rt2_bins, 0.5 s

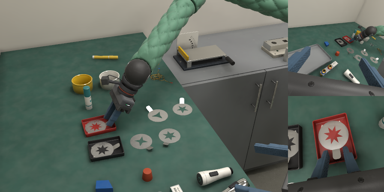R 961 -194 23, 53 12 -84, 22 -98 0, 31. L 671 307 272, 73 -61 -30, -62 -78 8, 110. Camera 933 740 781, -9 -81 -58, -99 12 -1

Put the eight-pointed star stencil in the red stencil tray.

0 117 126 169 128 129 128 99 128 128 128 128 128 128 0
